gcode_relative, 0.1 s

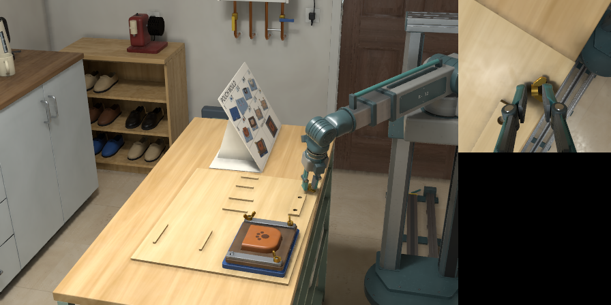R 406 -416 33, -27 -14 -95, -51 86 2, 21. Base. Camera 2163 -218 996, -87 -23 -43, -25 97 -2

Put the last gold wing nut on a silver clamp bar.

G91 G1 X0.0 Y0.0 Z0.0 A0.0 B0.0 C0.0 S0.0
